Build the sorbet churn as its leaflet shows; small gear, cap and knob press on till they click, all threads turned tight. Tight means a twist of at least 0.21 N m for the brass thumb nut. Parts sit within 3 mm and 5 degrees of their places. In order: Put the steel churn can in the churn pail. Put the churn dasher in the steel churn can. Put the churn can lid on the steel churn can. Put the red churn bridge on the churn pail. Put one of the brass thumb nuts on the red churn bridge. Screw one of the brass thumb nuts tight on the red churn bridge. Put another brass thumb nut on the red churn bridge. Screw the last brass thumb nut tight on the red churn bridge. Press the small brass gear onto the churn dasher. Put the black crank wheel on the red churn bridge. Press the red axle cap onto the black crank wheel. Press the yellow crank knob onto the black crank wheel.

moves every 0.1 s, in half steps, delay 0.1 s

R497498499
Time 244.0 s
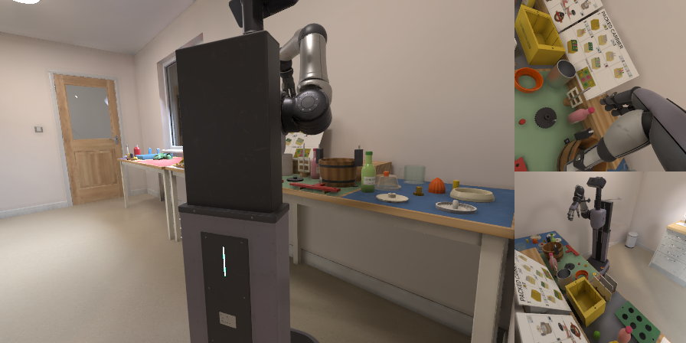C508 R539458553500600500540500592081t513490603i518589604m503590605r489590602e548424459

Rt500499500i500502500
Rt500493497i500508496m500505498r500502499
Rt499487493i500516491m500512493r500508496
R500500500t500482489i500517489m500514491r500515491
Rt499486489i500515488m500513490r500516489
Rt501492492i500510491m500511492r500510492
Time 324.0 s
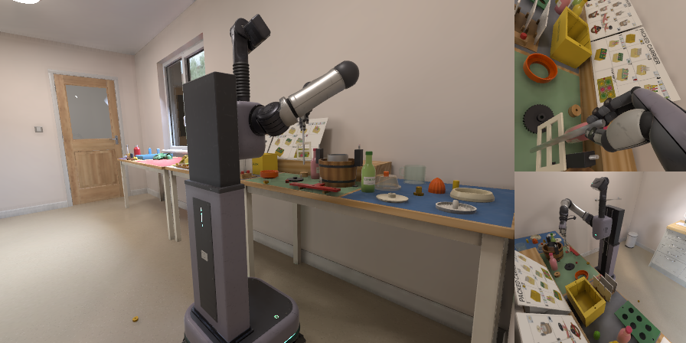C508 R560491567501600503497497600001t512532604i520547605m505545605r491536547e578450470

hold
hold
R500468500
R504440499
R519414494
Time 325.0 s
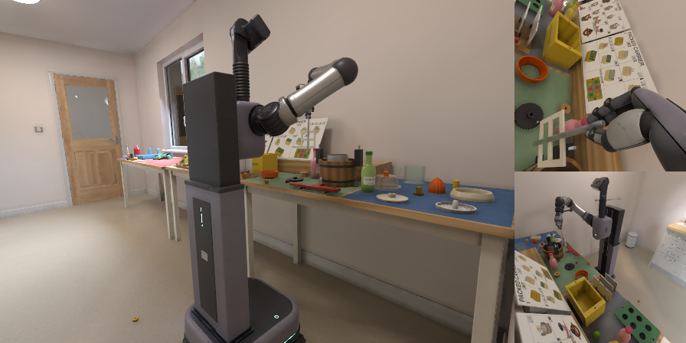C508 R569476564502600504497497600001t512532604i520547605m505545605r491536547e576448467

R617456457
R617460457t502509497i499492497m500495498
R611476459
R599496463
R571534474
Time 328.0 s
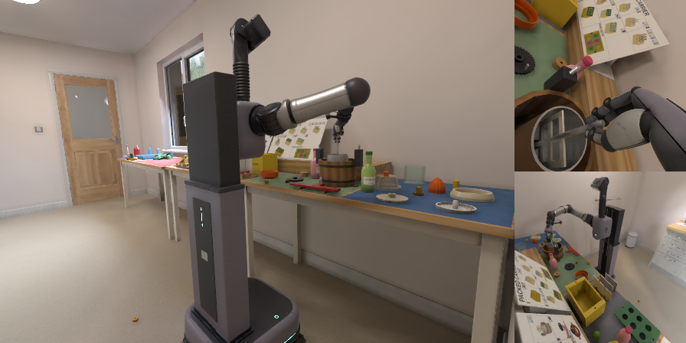C508 R600509553505600506503494600000t512532604i521545605m505544605r491536547e581467455

hold
hold
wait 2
R498500501t501505499i499496499m500498499
Rt500499500i500499500m500499500
Rt500499500i500502500m500502500
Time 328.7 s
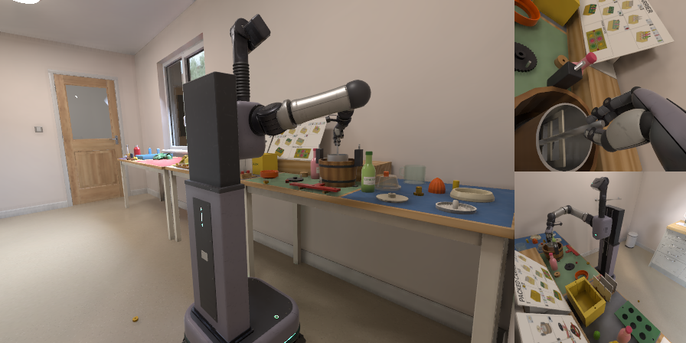C508 R600512553505600506503493600003t512530604i521546605m505545605r491536547e582468455

Rt500498500i500503500m500503500
Rt500497500i500504500m500504500
Rt500492500i500508500m500511500r500499502
Rt500492500i499509500m500512500r500499504
Rm500508500r500498505
Rr500499505
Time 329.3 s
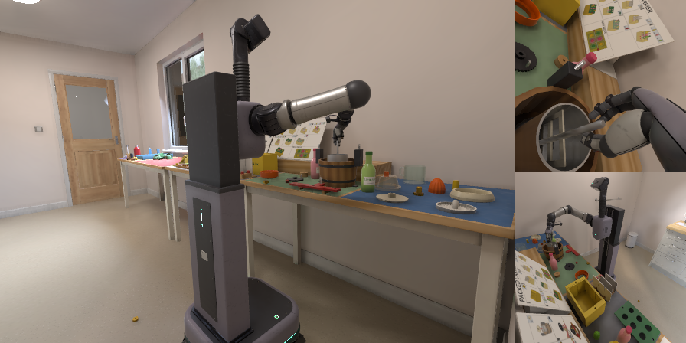C508 R600512553505600506503493600021t512523604i520556605m505557605r491535550e582468455

Rr500500504
R498482501r500500503
R498452501
R501420491500498500500
R506402473498492501500
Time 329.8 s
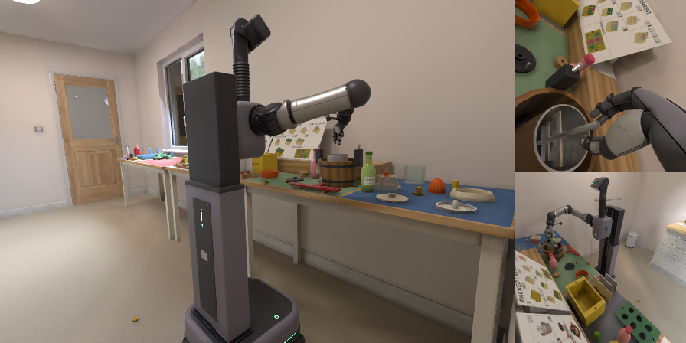C508 R600507553505600506503493600024t512521604i520558605m505558605r492534555e581467455

R515414441498484501500t500497500i500503500m500503500
R527450406498474501500
R537488377496466501500t500494500i500506500m500506500
R544514360497460503500m500504500
R545526354496458501500t500494500i500506500m500506500
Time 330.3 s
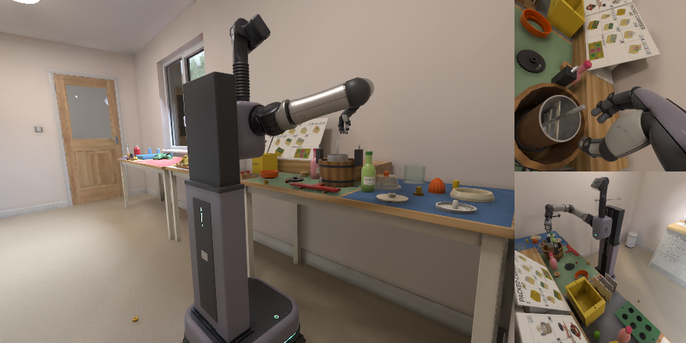C508 R606498536503600505487495599035t512516604i520563605m505563605r492534555e578470446

R546532352496458501500
R544536352494458502500t500496500i500503500
R546536352494458502500
R546538352494458502500
R546536352494458502500
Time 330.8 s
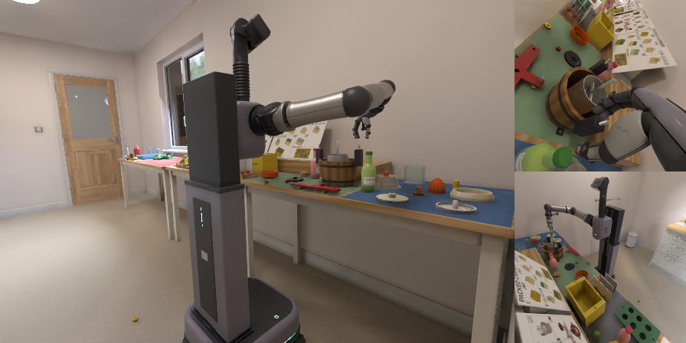C508 R615504508501600504461497592044t512511604i520567605m505567605r492534555e574477437

R544540352494458502500
R543546355494458500500
R540562366494462500500
R534582387494468500500
R526602414496476499500
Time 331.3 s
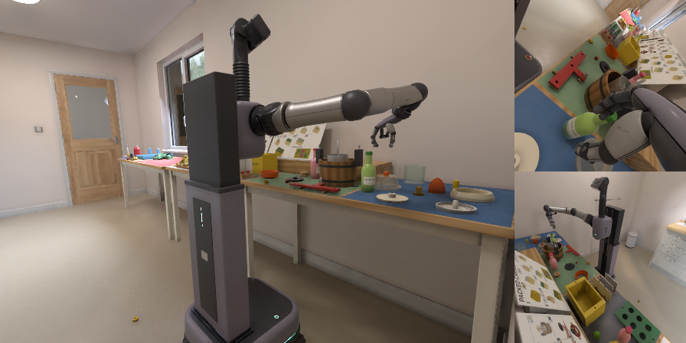C508 R623514481500600502439499579044t512511604i520567605m505567605r492534555e573479436

R518618442496482499500
R510628465
R503632482
R500624492
R497608499
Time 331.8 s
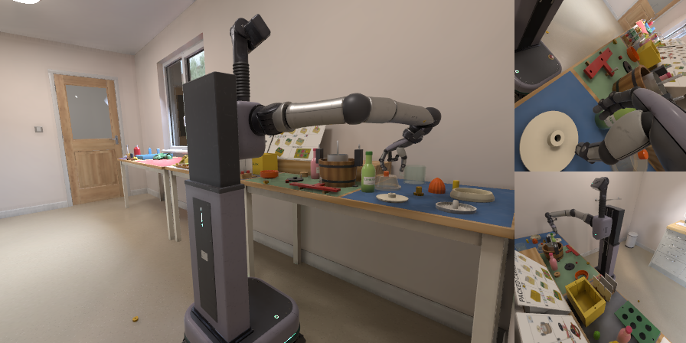C508 R626535474500600500433500574044t512511604i520567605m505567605r492534555e574481437

R497580499
R498550501e507514508
hold
hold
hold
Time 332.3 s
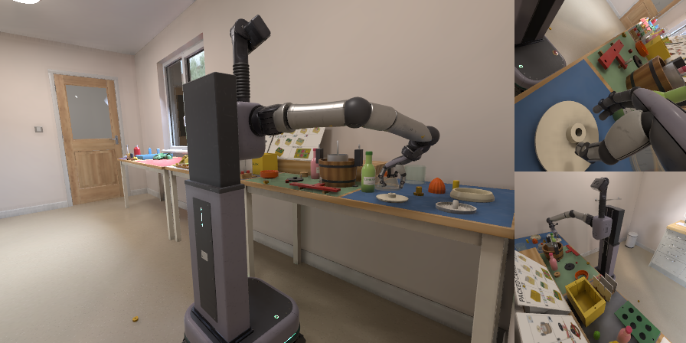C508 R626548474500600500433500574044t512511604i520567605m505567605r492534555e576484439

hold
hold
hold
hold
R501498502
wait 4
R496518501
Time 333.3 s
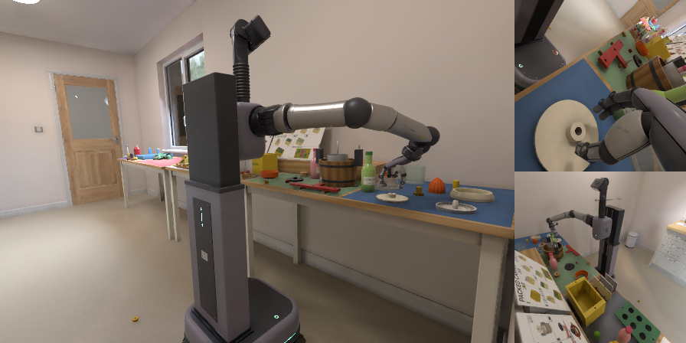C508 R626548474500600500433500574044t512511604i520567605m505567605r492534555e576484439

R496534501
R496548501
R498548501
R499536503
hold
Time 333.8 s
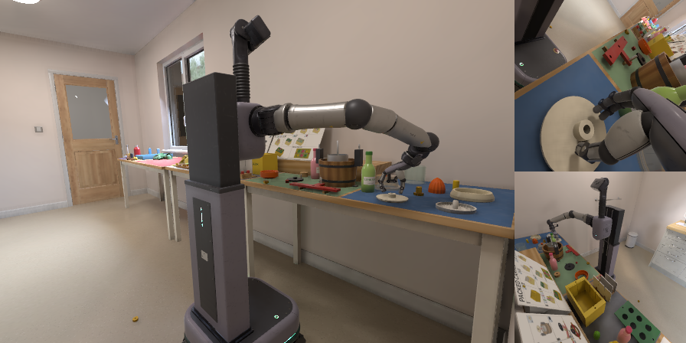C508 R626554474500600500433500574044t512511604i520567605m505567605r492534555e577485441

hold
Rt501505500i500496500m500495500
Rt501506500i500495500
R498498501i500495500m500495500
Rt500504500i500495500m500495500
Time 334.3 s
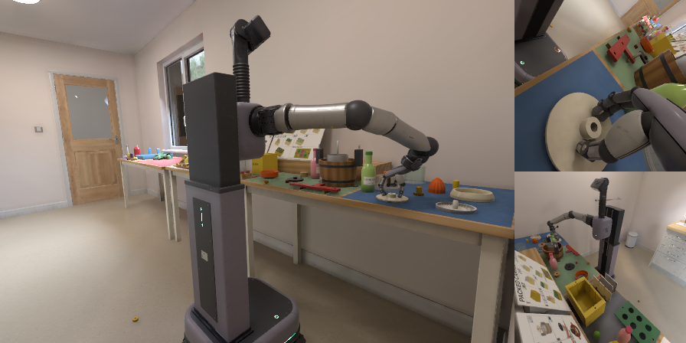C508 R626557474500600500433500574037t513514604i520564605m505564605r492534555e578485442

Rt500504500i500495500m500495500
Rt500504500i500495500m500495500
Rt500504500i500495500m500495500
Rt500504500i500495500m500494500
Rt500504500i500495500m500494500
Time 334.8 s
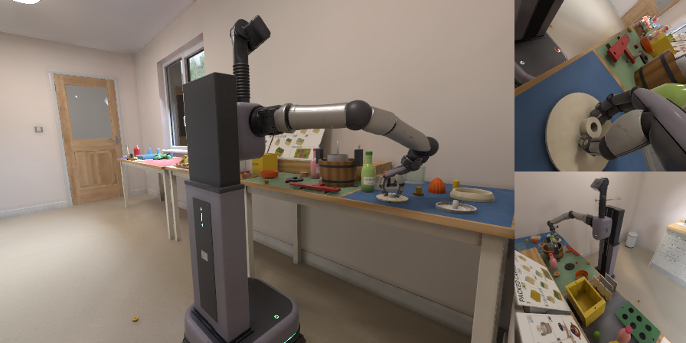C508 R626557474500600500433500574024t513520605i520557605m505556606r492534555e578485442

Rt499500500i500499500m500494500
Rt500504499i499498499m500498499
Rt501510498i499496499m500497498r500500499
Rt501513497i499495499r500500497
Rt501511497m500496498
Rt500511497i499494498m500495498
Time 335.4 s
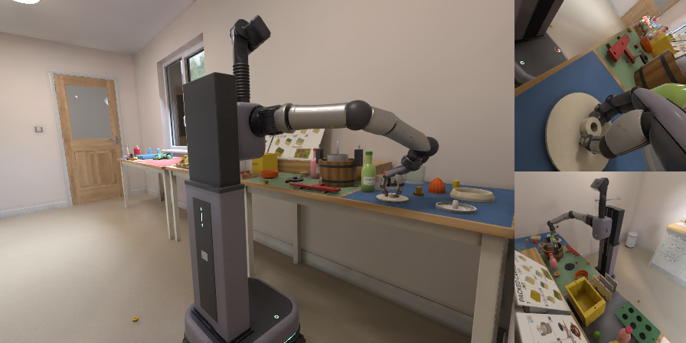C508 R626557474500600500433500574019t513522604i520554606m505553606r492534553e578485442

Ri499493498m500494498r500500498
Rr500500498
Rt501512497r500500498
Rr500500498
R498492501r500501498
R498466501t501513497r500501498
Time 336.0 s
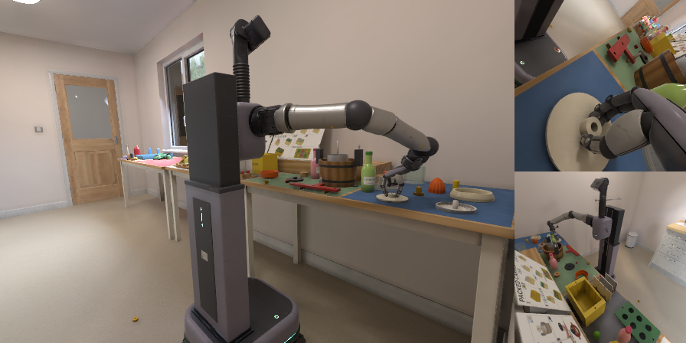C508 R626557474500600500433500574019t513522604i520554605m505553606r492534550e578485442

R498432501i499493498m499494497
R498396501r500501499
R498374501t501514497m500493497r500501499
R498362501
R497358505t501515496i499492498r500501499
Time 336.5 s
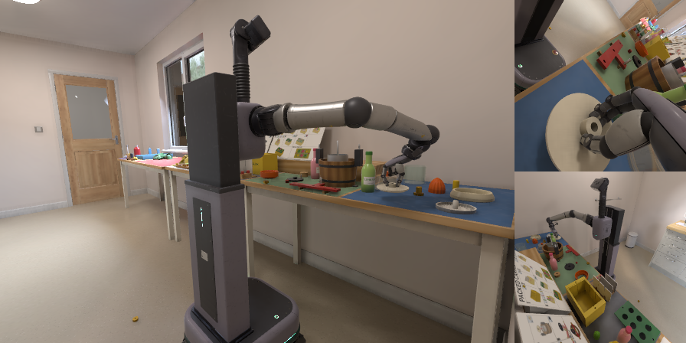C508 R626542474500600500433500574019t513522605i520554605m505552605r491536547e574483437

R493358513501504502500
R489360526501508502500
R481366548500516500500
R475376573500522500500
R465396603500532500500
